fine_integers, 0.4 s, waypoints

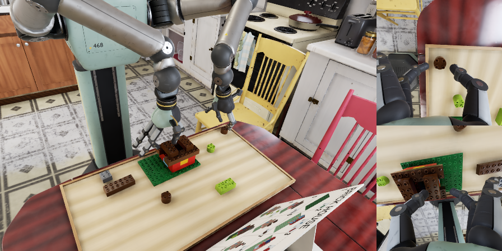R 514 24 879, 0 -1 -100, -6 -100 1, 43, tips 0 -31 144, 23 95 136, 0 30 146, -23 97 134. L 462 339 819, 1 24 -97, 100 -3 0, 43, tips 0 31 145, 23 -101 131, 0 -29 147, -23 -103 129. Base. Camera 1050 -279 1411, -65 47 -60, 55 83 7
51395,2357,87862,31347,-936,9,4312,0,-3122,14438,2303,9468,13587,0,2960,14613,-2303,9713,13401,46234,33929,81892,-21304,-20597,-2611,4291,0,3137,14491,2303,-10107,13060,0,-2923,14654,-2303,-10252,12893,0,0,0

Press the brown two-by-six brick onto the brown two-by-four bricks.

51832,-4153,88464,30142,-8741,24,4324,0,-3234,14424,2303,10394,12787,0,3018,14611,-2303,10190,12966,46257,33831,81902,-21301,-20589,-2612,4288,0,3130,14500,2303,-10353,12820,0,-2920,14648,-2303,-10172,12955,1,12,4
